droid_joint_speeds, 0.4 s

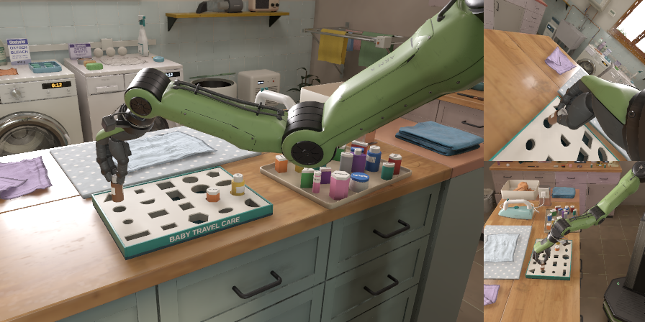R joints 36 29 69 -75 36, 628 -470 100, 2 -4 -100, 68 -73 5, 9, tips 15 34 124, 24 58 125, 6 59 124, -10 43 56. Torso joints 773. Base. Camera 454 327 467, -10 -92 -39, -100 9 2

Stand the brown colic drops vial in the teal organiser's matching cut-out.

[-0.03, -0.01, -0.06, 0.09, 0.02, 1.00, 0.000, 0.000, 0.000, 0.000, 0.000, 0.000, 0.000, 0.000, 0.000, 0.000, 0.000, 0.000, 0.000, 0.000, 0.000, 0.000]
